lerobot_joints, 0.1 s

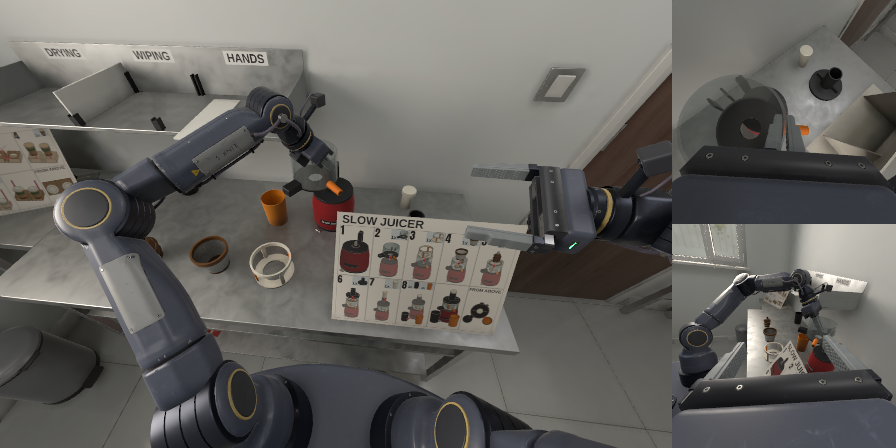R joints 15 -12 -6 109 60 89 66, 342 -175 1198, 27 95 -16, 95 -23 19, 110. L joints 27 45 77 77 123 -67 -2, 591 85 1068, 42 -42 -80, -70 -71 0, 6. Torso joints 436. Base. Head 6 48. Camera 50 8 1448, 66 7 -75, 10 -99 0
{"right_j1.pos": 14.7, "right_j2.pos": -12.4, "right_j3.pos": -5.9, "right_j4.pos": 108.5, "right_j5.pos": 59.9, "right_j6.pos": 89.5, "right_j7.pos": 65.8, "right_grip.pos": 100, "left_j1.pos": 27.1, "left_j2.pos": 45.2, "left_j3.pos": 76.9, "left_j4.pos": 77.4, "left_j5.pos": 123.0, "left_j6.pos": -67.2, "left_j7.pos": -1.7, "left_grip.pos": 5, "t1.pos": 436.1, "forward.pos": 0.0, "left.pos": 0.0, "turn_left.pos": 0.0, "pan.pos": 6.0, "tilt.pos": 48.4}

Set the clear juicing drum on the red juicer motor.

{"right_j1.pos": 14.7, "right_j2.pos": -12.4, "right_j3.pos": -6.0, "right_j4.pos": 108.5, "right_j5.pos": 59.9, "right_j6.pos": 89.6, "right_j7.pos": 65.8, "right_grip.pos": 100, "left_j1.pos": 19.4, "left_j2.pos": 50.1, "left_j3.pos": 74.2, "left_j4.pos": 70.1, "left_j5.pos": 121.2, "left_j6.pos": -68.5, "left_j7.pos": -5.6, "left_grip.pos": 0, "t1.pos": 436.2, "forward.pos": 0.1, "left.pos": 0.0, "turn_left.pos": 0.0, "pan.pos": 6.0, "tilt.pos": 48.4}
